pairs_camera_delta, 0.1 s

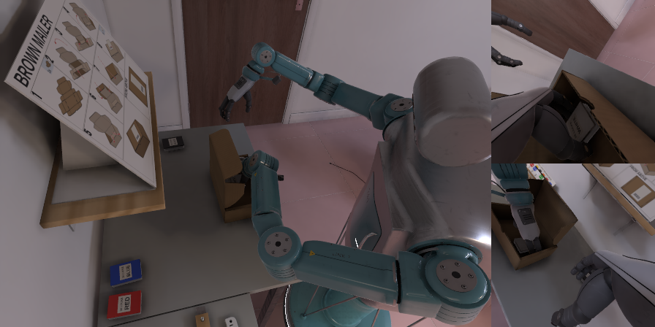R -30 -182 1060, -4 65 76, -83 40 -39, 74, tips 15 3 124, 21 92 125, 4 92 125. L -42 63 1026, -39 69 61, 29 72 -63, 61, tips 15 -9 124, 21 -84 125, 4 -85 125. Base. Camera 822, 9 -67 -73

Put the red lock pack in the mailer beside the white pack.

R: grip=+1 thumb thumb_x=+0 thumb_y=+0 thumb_z=+0 index index_x=+0 index_y=+0 index_z=+0 middle middle_x=+0 middle_y=+0 middle_z=+0 | L: position x=+2 y=-8 z=-10 grip=+1 thumb thumb_x=+0 thumb_y=+0 thumb_z=+0 index index_x=+0 index_y=+0 index_z=+0 middle middle_x=+0 middle_y=+0 middle_z=+0 | base forward=+0 left=+0 turn_left=+0.0
